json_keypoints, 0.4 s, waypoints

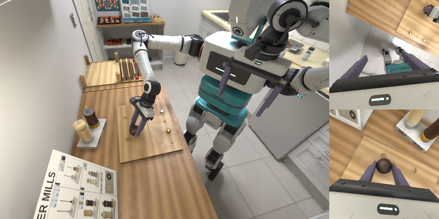R 539 -225 68, 42 -11 -90, -25 -97 0, 56. L 345 140 382, 0 0 -100, 0 -100 0, 128. Base. Camera 804 203 719, -53 -46 -71, -68 73 4
{"right": {"points": [488.7, -211.9, 175.5, 549.0, -188.1, 67.5, 529.8, -261.9, 67.5]}, "left": {"points": [345.2, 139.9, 502.0, 345.3, 65.8, 382.1, 345.3, 213.8, 381.9]}, "base": [0.0, 0.0, 0.000]}

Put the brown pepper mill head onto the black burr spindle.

{"right": {"points": [540.3, -317.6, 253.7, 601.3, -310.1, 145.7, 574.2, -369.2, 145.8]}, "left": {"points": [345.3, 139.8, 501.8, 345.3, 65.7, 381.8, 345.4, 213.7, 381.8]}, "base": [0.1, 0.1, 0.000]}
